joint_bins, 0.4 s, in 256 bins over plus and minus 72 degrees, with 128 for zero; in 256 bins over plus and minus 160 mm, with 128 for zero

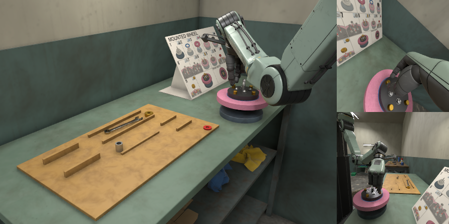R joints 19 28 86 -30 -89 47, 657 -293 133, 0 -2 -100, 31 -95 2, 7, tips 20 37 148, 21 75 151, 8 52 85, -14 49 77. Torso joints 734. Base. Camera -116 556 493, 75 -52 -41, -57 -83 0

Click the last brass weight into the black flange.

128 127 130 128 128 128 16 128 128 128 128 128 128 128 128 129 128 128 128 128 128 128 128
